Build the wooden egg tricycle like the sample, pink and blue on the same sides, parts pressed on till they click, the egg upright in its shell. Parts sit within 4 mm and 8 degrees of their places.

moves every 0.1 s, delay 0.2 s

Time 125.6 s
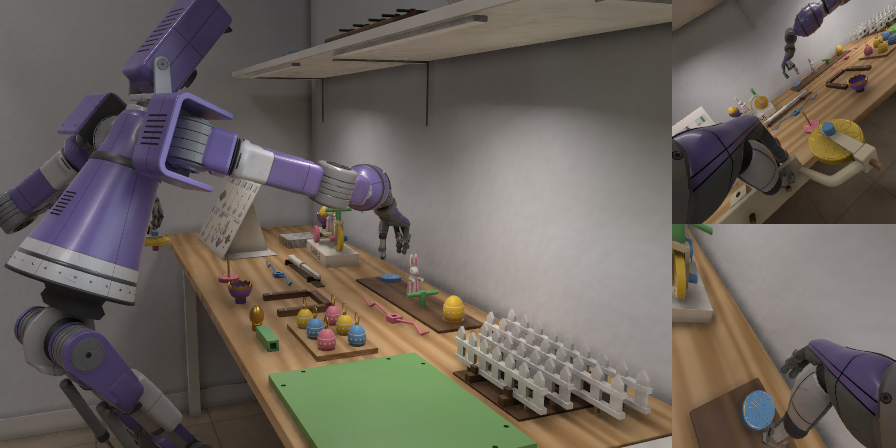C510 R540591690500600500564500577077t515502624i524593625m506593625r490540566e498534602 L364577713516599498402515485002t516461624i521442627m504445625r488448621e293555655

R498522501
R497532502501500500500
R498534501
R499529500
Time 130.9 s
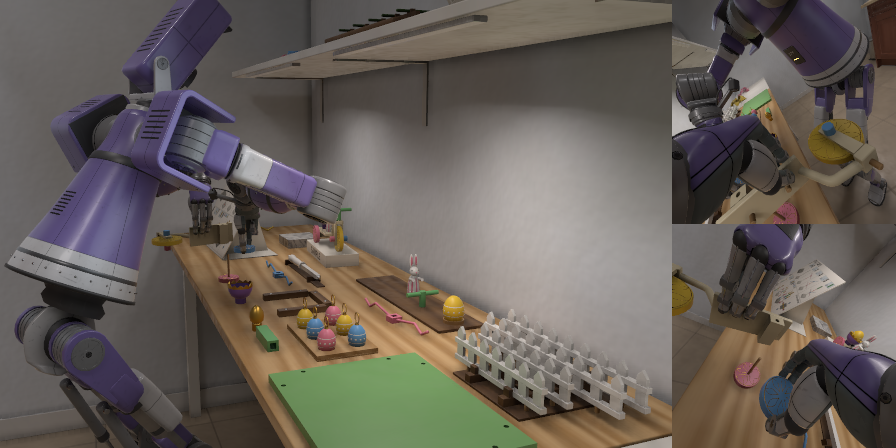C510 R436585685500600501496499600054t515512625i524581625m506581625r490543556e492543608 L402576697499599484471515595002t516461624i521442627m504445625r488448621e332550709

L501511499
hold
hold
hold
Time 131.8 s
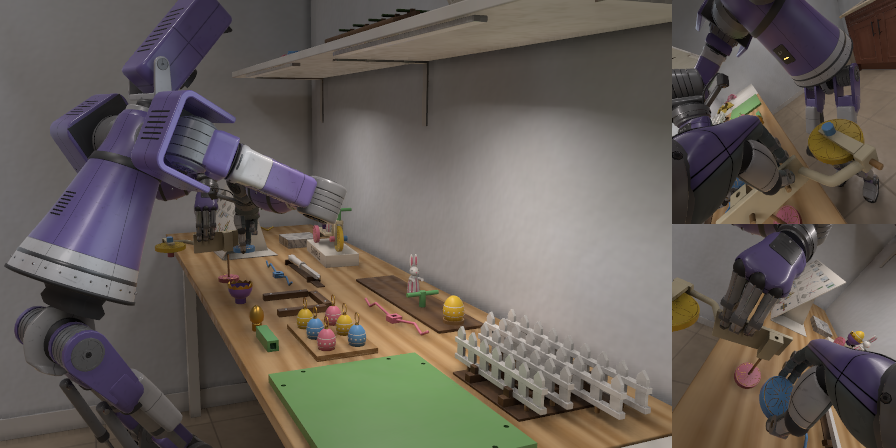C510 R436585685500600501496499600054t514512624i524581625m507581625r490543556e492543608 L405580696498599485480514597002t516461624i521442627m504445625r488448621e335549711

Le495474511
Le496476509
Le497477508
Le499477508
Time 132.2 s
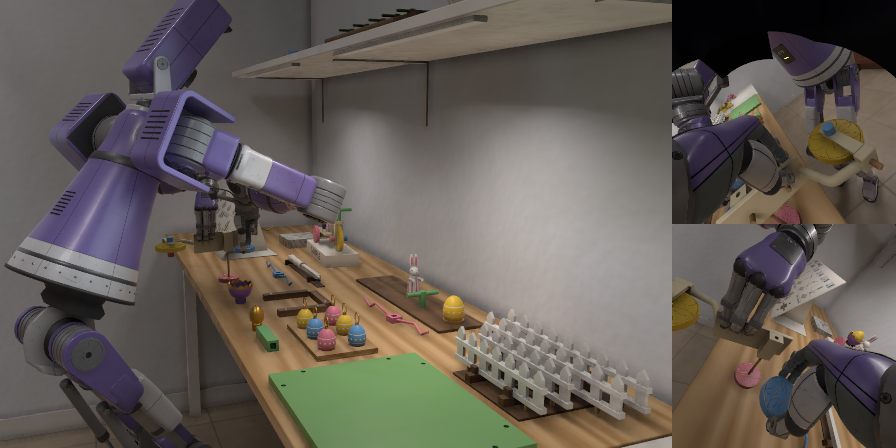C510 R436585685500600501496499600054t514512624i524581625m507581625r490543556e492543608 L405580696497599485479514597002t516461624i521442627m504445625r488448621e334541714

Le499479507
Le500480506
Le500482505
hold
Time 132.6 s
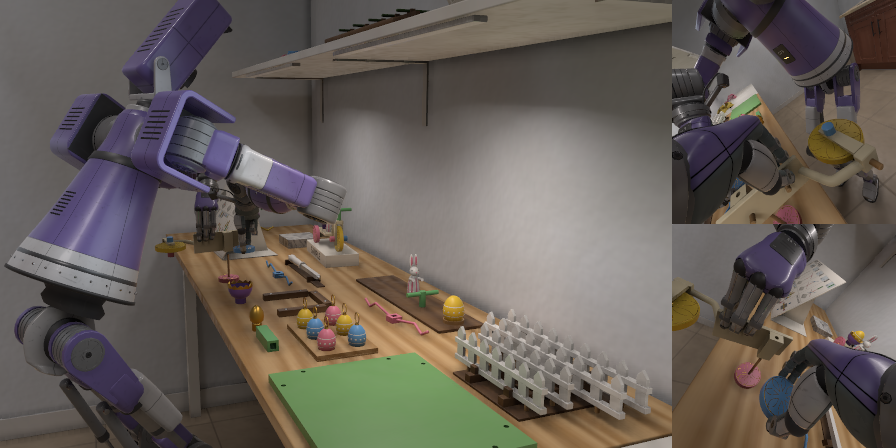C510 R436585685500600501496499600054t514512624i524581625m507581625r490543556e492543608 L405580696498599485479514597002t516461624i521442627m504445625r488448621e333532717

hold
Rt502518497
hold
hold
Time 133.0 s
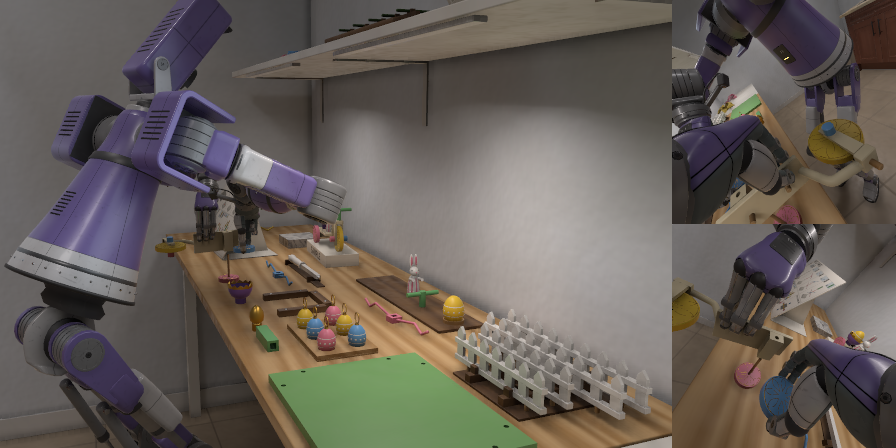C510 R436585685500600501496499600054t514512624i524581625m507581625r490543556e492543608 L405580696498599485479515597002t516461624i521442627m504445625r488448621e333527719

L500503501499500500500
L500505501497500501500
L500504501
L500502501
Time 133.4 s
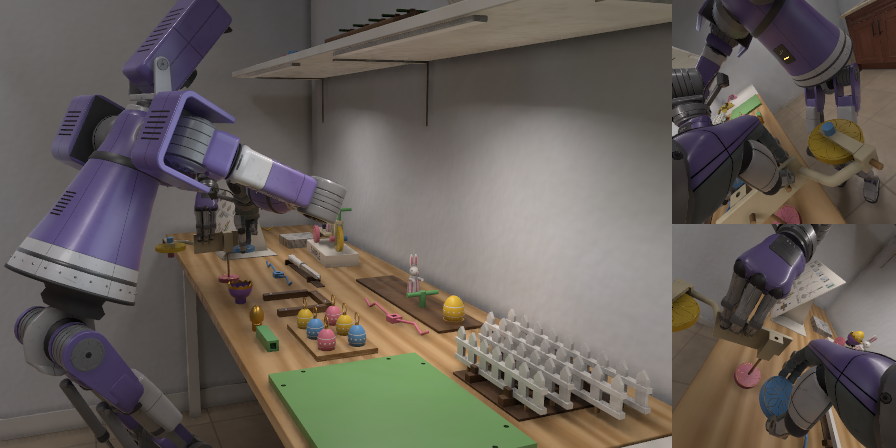C510 R436585685500600501496499600054t515512624i524581625m507581625r490543556e492543608 L405581696498599484479515597002t516461624i521442627m504445625r488448621e333527719

L500502500
L500503499
L500504500
L500504500
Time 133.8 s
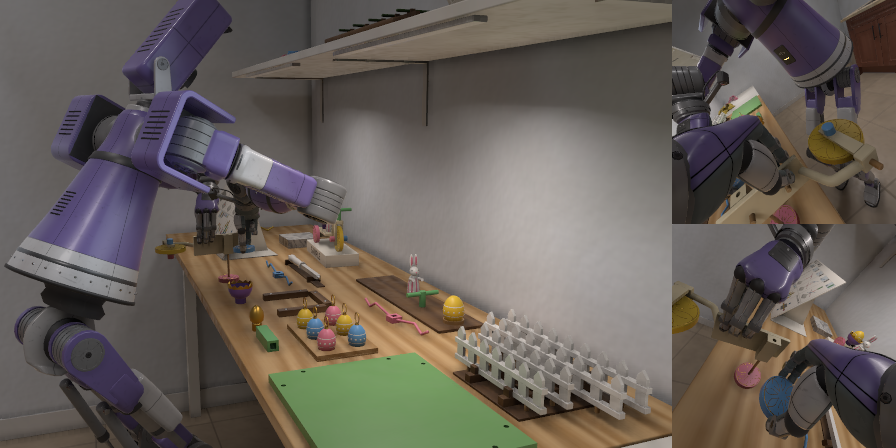C510 R436585685500600501496499600054t515512624i524581625m507581625r490543556e492543608 L405582696497598482479517596002t516461624i521442627m504445625r488448621e334528719

L500504500
L500504500
L500503500
hold
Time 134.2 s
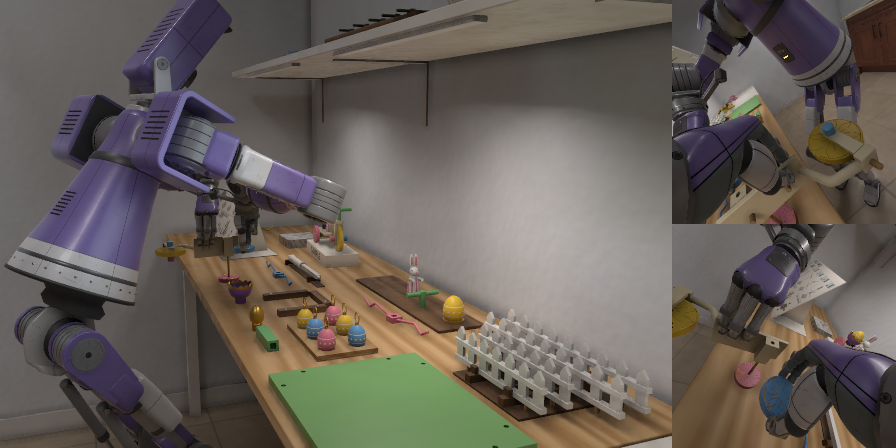C510 R436585685500600501496499600054t515512624i524581625m507581625r490543556e492543608 L405584696497598482479517596002t516461624i521442627m504445625r488448621e334529719

hold
hold
L500506500
L500513500
L500518500
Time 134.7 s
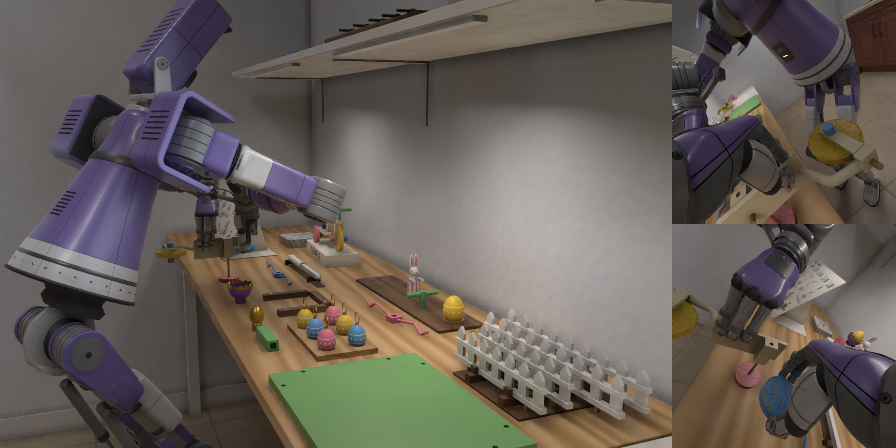C510 R436585685500600501496499600054t515512624i524581625m507581625r490543556e492543608 L405585696497598482479517596002t516461624i521442627m504445625r488448621e334529718

L500518500
L500518500
L500518500
L500518500e504504500
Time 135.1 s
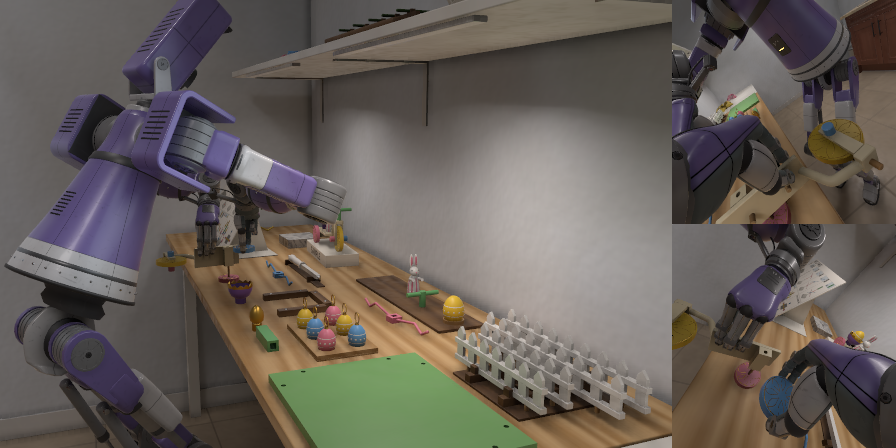C510 R436585685500600501496499600054t515512624i524581625m507581625r490543556e492543608 L405593697497598482479517596002t516461624i521442627m504445625r488448621e335533718

L500515500
L500509500
hold
hold
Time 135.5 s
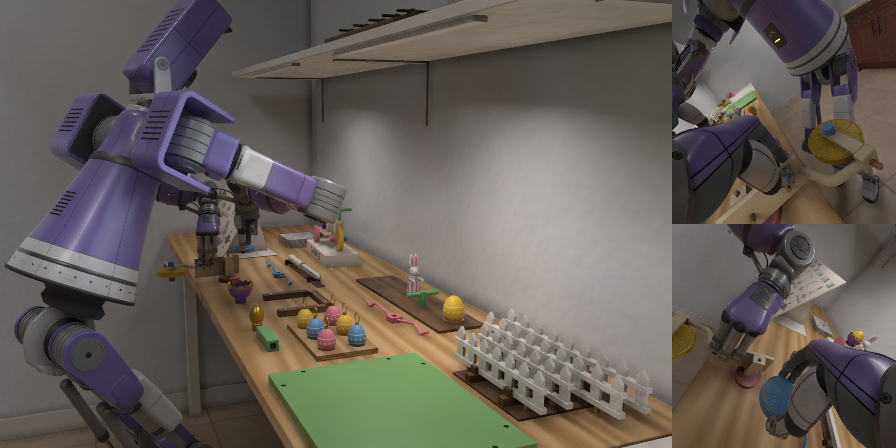C510 R436585685500600501496499600054t515512624i524581625m507581625r490543556e492543608 L405599696497598482479517596002t516461624i521442627m504445625r488448621e336534718

Rt502518498m499492499
R499500501
R494500505
R489501512500501500500
R482501519
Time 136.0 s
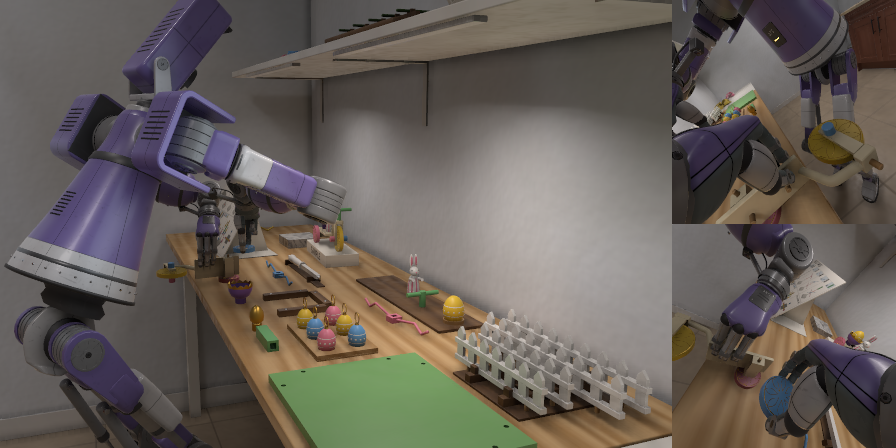C510 R436585685500600501496499600054t516512624i524581625m506581625r490543556e492543608 L405599696497598482479517596002t516461624i521442627m504445625r488448621e336534718

R477501524500502500500
R475501526500502501500
R478502524500502500500e480501526
R484505517e485500518 L500500500
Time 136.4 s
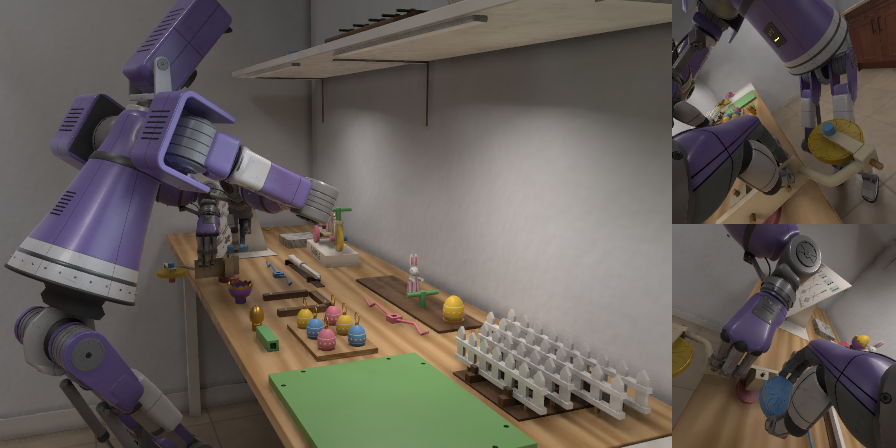C510 R429585692500600500497500600054t516512624i524581625m506581625r490543556e486545617 L405599696497598482479517596002t516461624i521442627m504445625r488448621e336534718

R490507510501501500500
R496506504
hold
hold
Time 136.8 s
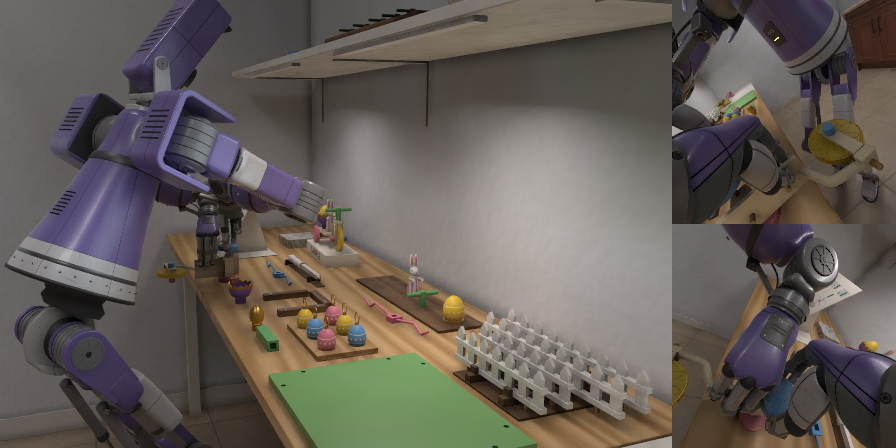C510 R422587700500600500499500600054t516512624i524581625m506581625r490543556e479546625 L405599697497598482479517596002t516461624i521442627m504445625r488448621e337534718

hold
R501503500t500518498m501492498
R501506500499500500500
R501506500
hold
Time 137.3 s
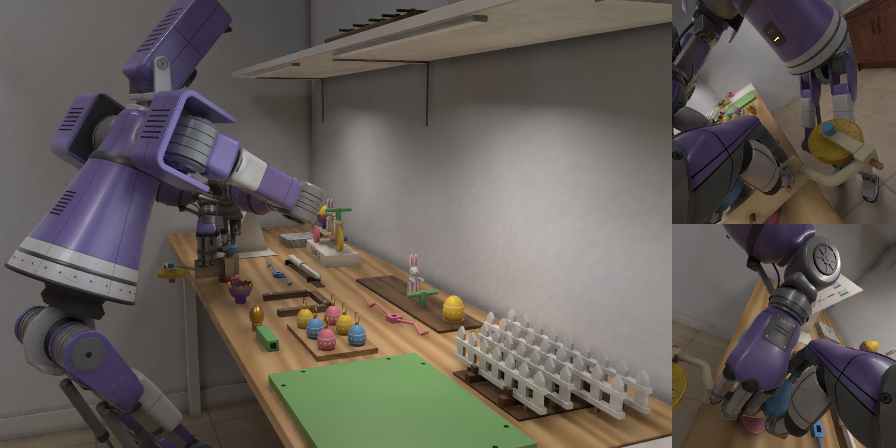C510 R422588700499600501500499600054t516512624i524581625m506581625r490543556e479546625 L405599696497598482479517596002t516461624i521442627m504445625r488448621e337534718

R499502500
R500503500
R500504500
R500504500
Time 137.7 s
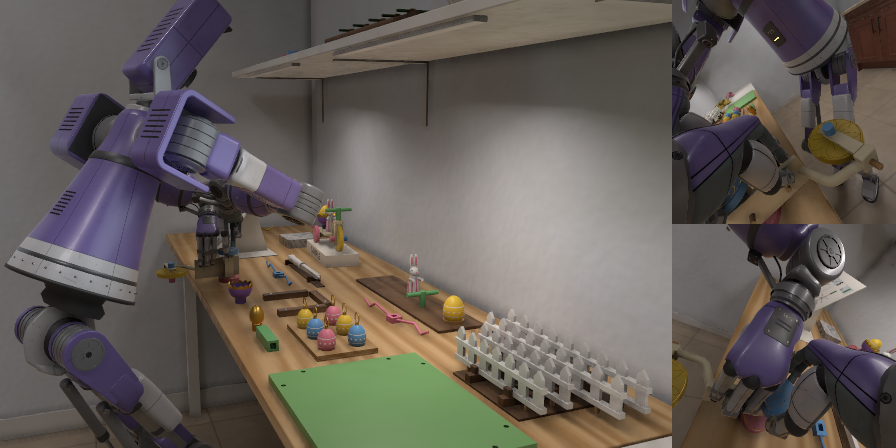C510 R422590700500600500500500600054t515512624i524581625m506581625r490543556e479547625 L405599696497598482479517596002t516461624i521442627m504445625r488448621e337534718

hold
hold
hold
hold
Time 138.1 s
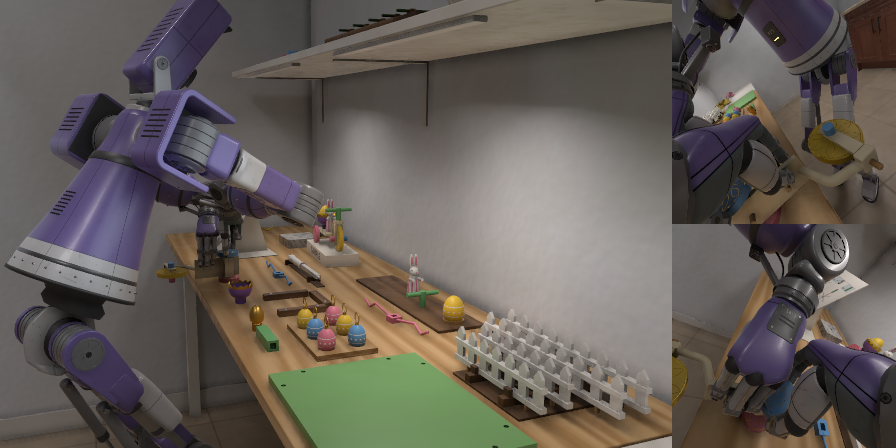C510 R422591700500600500500500600054t515512624i524581625m507581625r490543556e478548624 L405599696497598482479517596002t516461624i521442627m504445625r488448621e337534718

R500502500t500514499i499493500m500494499
R500503500t500505500i500498500m500498500
R500503500t500499500i500501500m500501500
R500500500t500499500i500501500m500501500
R500496500t500498500i500502500m500502500
R500491500t500498500i500502500m500502500
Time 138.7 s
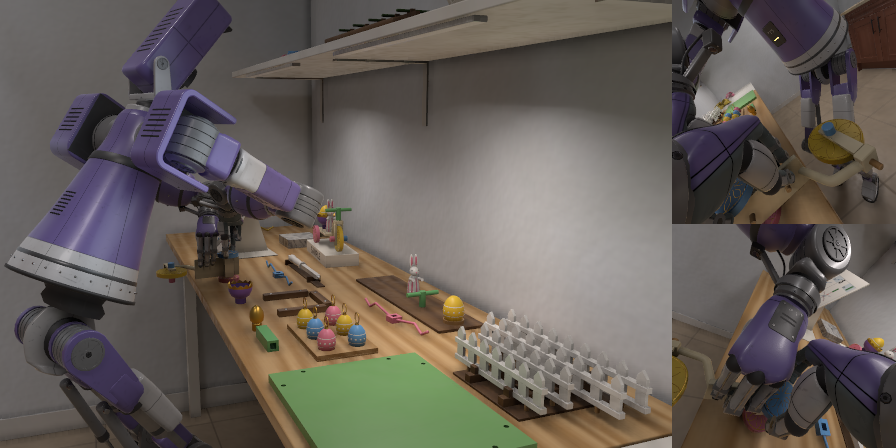C510 R422592700499600500500500600056t515511624i524582625m506582625r490543556e478548624 L405599696497598482479517596002t516461624i521442627m504445625r488448621e337534718

R500489499t500496500i500504500m500504500r500499502
R500490499t500497500r500499505
R501494500r500499505
Rr500499506
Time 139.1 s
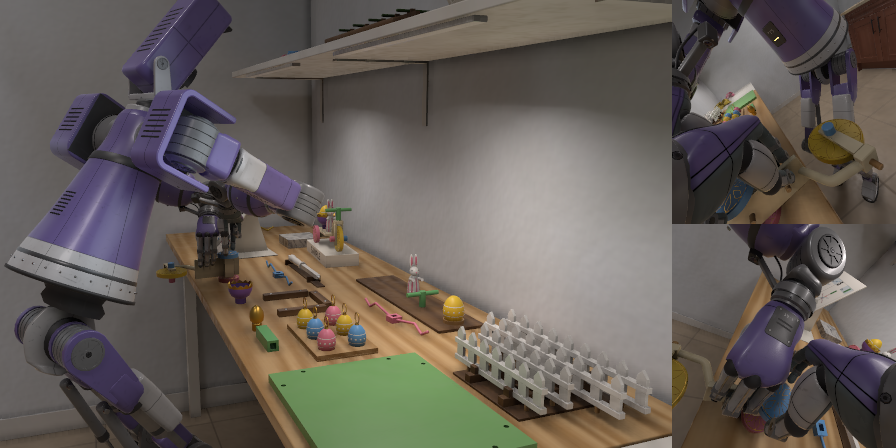C510 R422589700500600500500500600062t515508624i524584625m507585625r490543556e479547625 L405599696497598482479517596002t516461624i521442627m504445625r488448621e337534718

Rr500499505
Rr500499504
Rt500503500i500498500m500497500r500499503
R500501500500500499500t500508500i500492500m500492500
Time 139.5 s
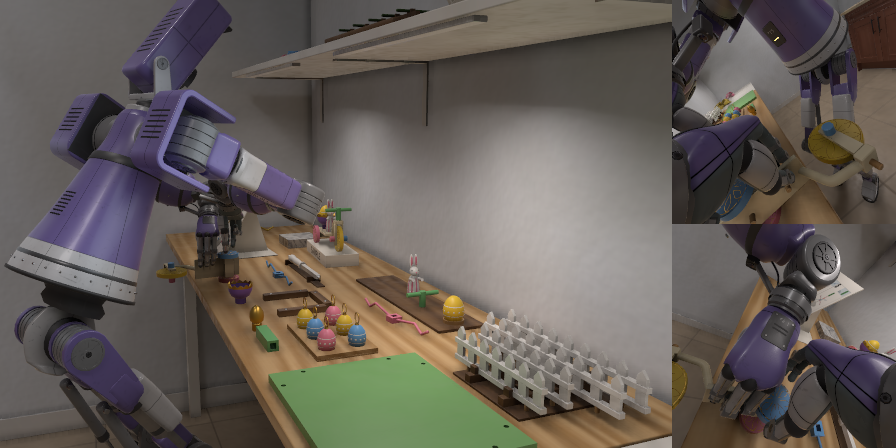C510 R422588700500600500500500600065t515506624i524586626m507587625r490541564e479547625 L405599696497598482479517596002t516461624i521442627m504445625r488448621e337534718

R499501500t500512500i500488500m500488500
Rt500511500i500488500m500488500
Rt500510500i500495500m500495500
Rt500503500i500494500m500495500
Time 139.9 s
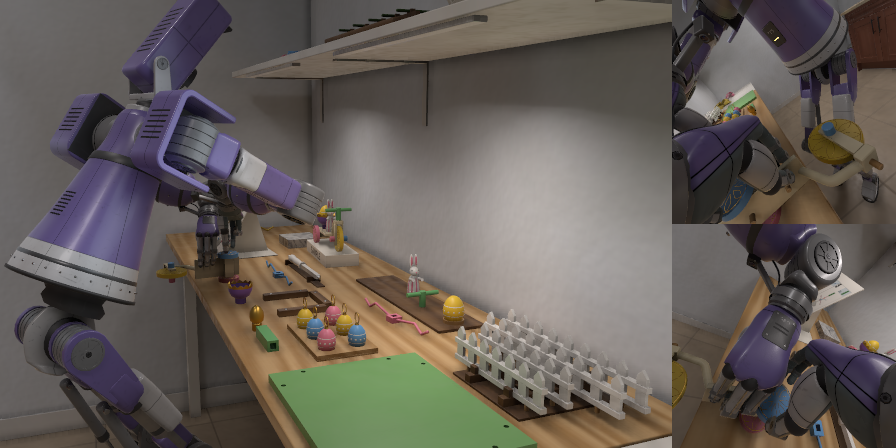C510 R422588700500600500500500600047t515516625i524577626m507577625r490540566e479547625 L405599696497598482479517596002t516461624i521442627m504445625r488448621e337534718

Rt500503500
Rt500503499i499497499m500497499
Rt501518496i499492498m499491497r500501498
Rt500502500i500499500m500499500r500501500
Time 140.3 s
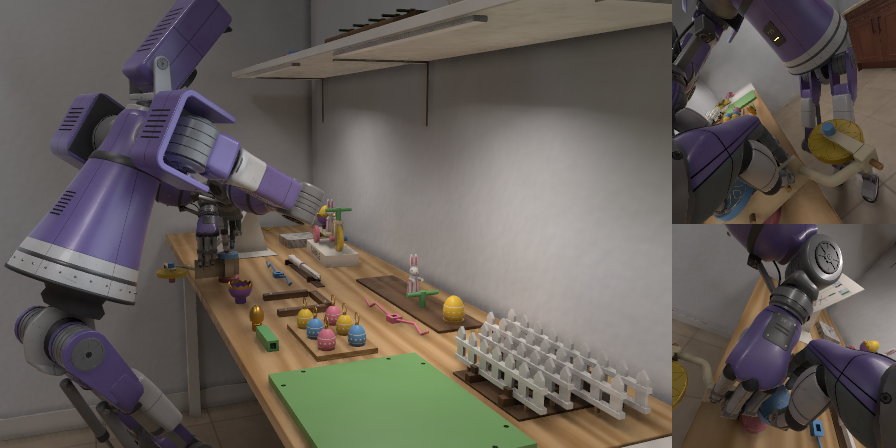C510 R422588700500600500500500600034t515522625i524570626m506570625r490540566e479547625 L405599696497598482479517596002t516461624i521442627m504445625r488448621e337534718

Rt501510498i500494499m500495499r500500498
Rt499492502i500504501m500504502r500500501
Rm500503501
R500502500r500500501
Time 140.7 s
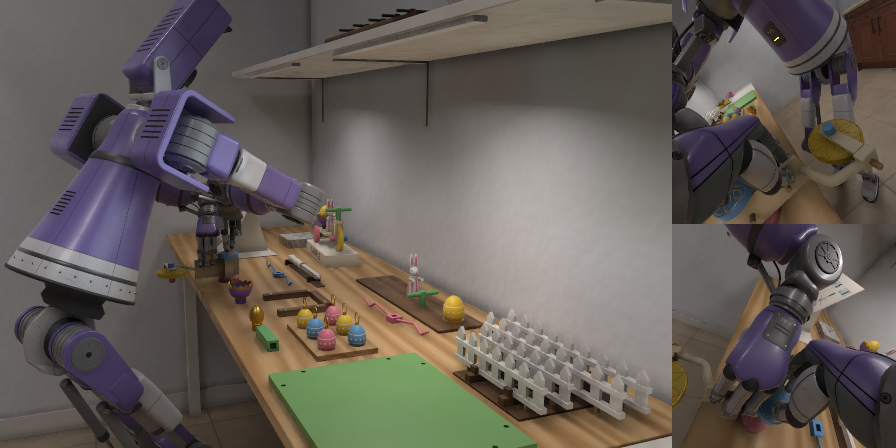C510 R422588700500600500500500600021t515530623i524566625m506566624r490541565e479547625 L405599696497598482479517596002t516461624i521442627m504445625r488448621e337534718

R500505500
R500506499
R500506499
R500507499
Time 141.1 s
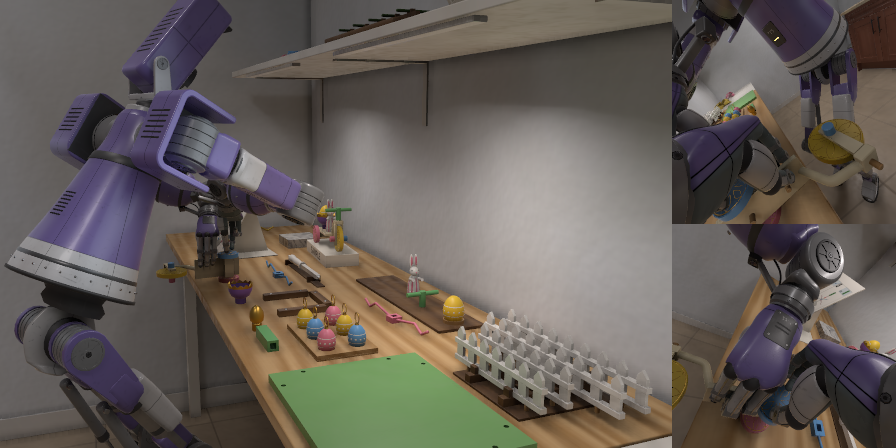C510 R422589700500600500500500600030t514524625i523569625m506569625r490541566e478547625 L405599696497598482479517596002t516461624i521442627m504445625r488448621e337534718

R500509499t501500500
R501511499i501500500
R501512498
Rt501501500
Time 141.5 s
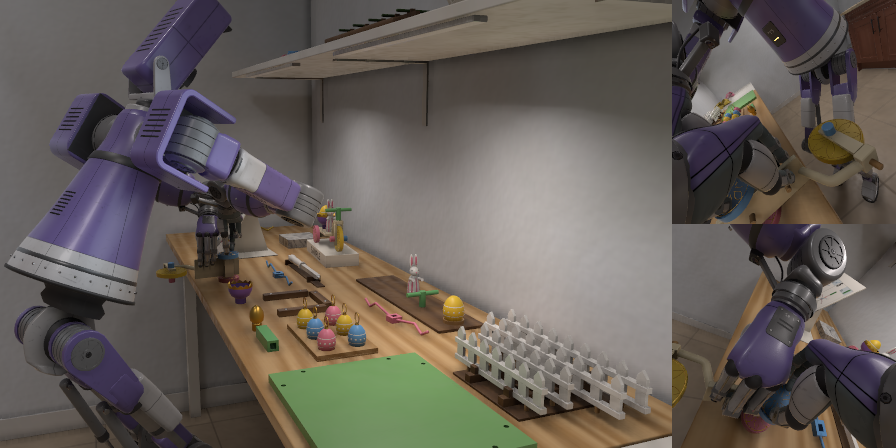C510 R422590700500600501500499600030t514524624i523569625m506569625r490541566e478548625 L405599696497598482479517596002t516461624i521442627m504445625r488448621e337534718

Rm500501501
Ri500501501
hold
hold
Rt501501500i501501500
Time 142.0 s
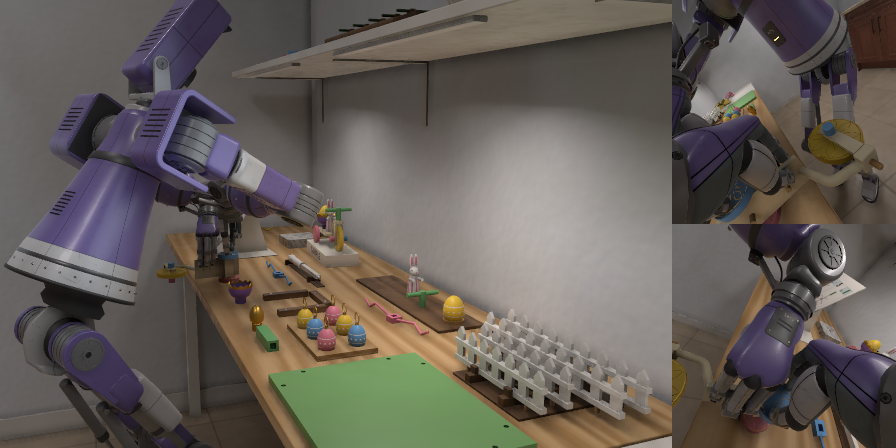C510 R422590700500600501500499600031t515524624i524569625m506569625r490541566e478548624 L404599696497598482479517596002t516461624i521442627m504445625r488448621e337534718

hold
R500513498t501501500m500502500
hold
R500514498e500502499
Rt501504500i500498500m500498500
Rt501511498i499495499m500495499r500500497
Rt502518496i499491498m500491497
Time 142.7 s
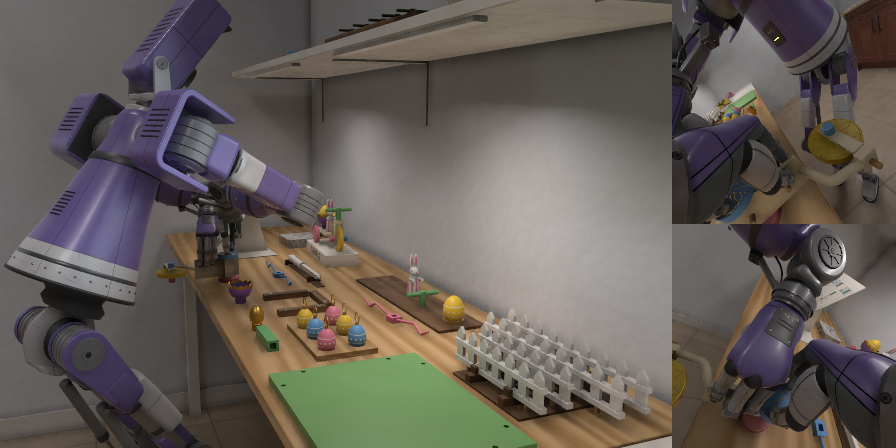C510 R422590700500600501500499600031t515524624i524570625m506570625r490541566e479548625 L405599696497598482479517596002t516461624i521442627m504446625r488448621e337534718

Rt502520495i499490498m500492497r500500497
R501514499t502517496i499492498m500496499r500500497
Rt502511498i500499500m500501501
R502511503t502507499i500503501m500504501r500500498
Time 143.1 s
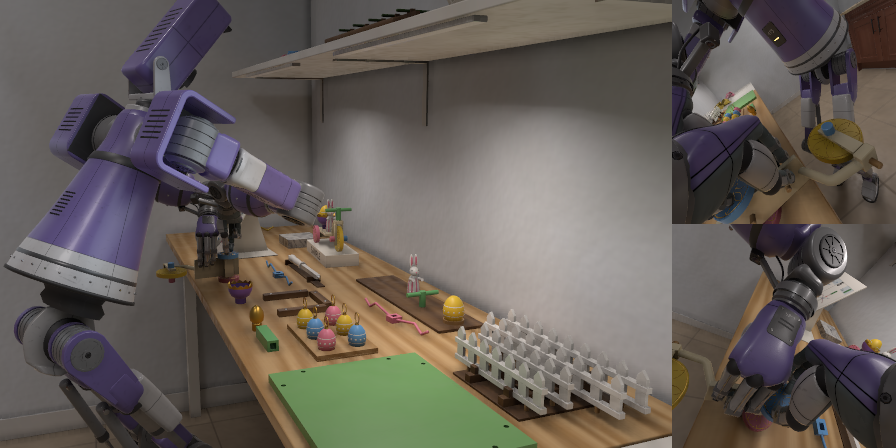C510 R422590699500600500499500600020t514528623i523563624m506562622r490541563e479547625 L404599696497598482479517596002t516460624i521442627m504446625r488448621e337534718

R502502503t502501501i501508502m500508502r499500500
R502493503t501488502i501518502m500517502r500500503
R501492503t501479502i501524502m500521502r500500505
R499494501t500480501m500517501
